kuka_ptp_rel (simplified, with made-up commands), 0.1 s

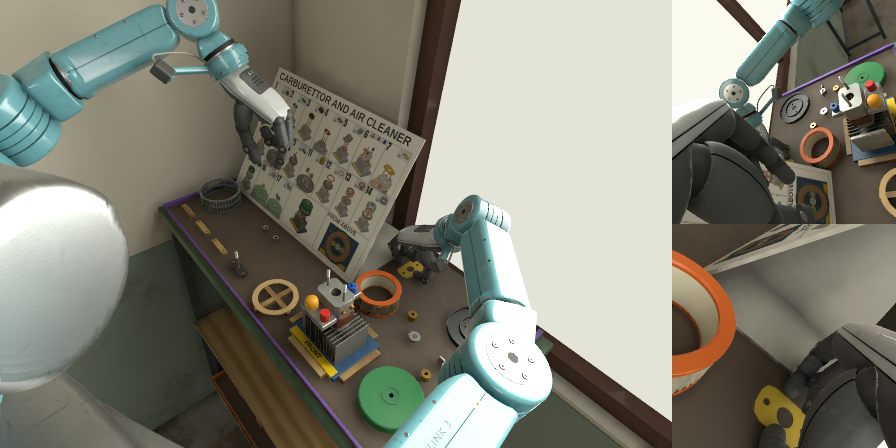R joints 94 27 -76 45 105 -65 -50, 692 -201 6, 0 0 -100, 49 87 0, 16, tips 17 25 107, 18 67 108, 6 44 68. L joints 125 17 -84 57 126 -83 -41, 575 38 265, 0 0 -100, -5 100 0, 12, tips 15 -28 124, 15 -66 126, 6 -44 74. Torso joints 197. Base. Camera 82 -282 620, 71 28 -64, 40 -92 4

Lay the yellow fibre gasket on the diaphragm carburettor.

R: PTP_REL {A1 2.24, A2 2.21, A3 -3.19, A4 3.68, A5 1.70, A6 1.27, A7 3.54}
R: GRIP(1.0)
L: PTP_REL {A1 0.21, A2 0.08, A3 0.05, A4 0.21, A5 0.02, A6 -0.03, A7 0.19}
L: GRIP(12.2)
SET_torso({t1 -0.9})
